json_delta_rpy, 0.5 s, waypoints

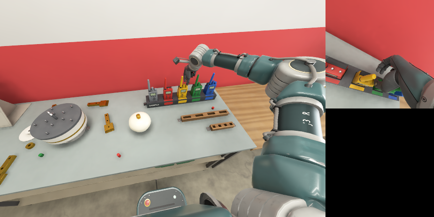R 678 -260 951, -9 -1 -100, 98 -16 -9, 24, tips 15 27 124, 23 66 125, 6 66 125, -10 40 66, -22 39 60. Base. Head -9 50. Camera 126 -15 1378, 63 -10 -77, -16 -99 0

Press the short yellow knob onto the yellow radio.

{"arm": {"position": {"x": -3.2, "y": -3.4, "z": -25.2}, "rotation": {"roll": -0.3, "pitch": 0.1, "yaw": -0.1}, "thumb": {"thumb_x": 0.3, "thumb_y": -0.1, "thumb_z": 0.2}, "index": {"index_x": -0.1, "index_y": -0.2, "index_z": 0.0}, "middle": {"middle_x": 0.0, "middle_y": 0.1, "middle_z": 0.0}, "ring": {"ring_x": 0.0, "ring_y": 0.1, "ring_z": 0.2}, "little": {"little_x": 0.7, "little_y": 0.7, "little_z": -0.8}}, "base": {"forward": 0.0, "left": 0.1, "turn_left": 0.0}}
